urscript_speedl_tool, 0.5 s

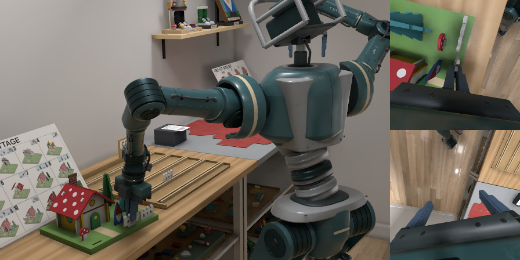R 414 253 1993, 0 100 1, -100 0 8, 110. L -216 658 1473, -12 99 10, 78 16 -61, 6. Base. Camera 1510, -1 26 97, 100 3 0

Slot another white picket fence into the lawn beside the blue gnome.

speedl(in_tool([0.000, 0.000, 0.000, 0.00, 0.00, 0.00]), a=5) # right
rq_move(0) # right
speedl(in_tool([-0.001, -0.010, 0.016, -0.25, 0.01, -0.01]), a=5) # left
rq_move(255) # left
set_base([0.000, 0.000, 0.000])
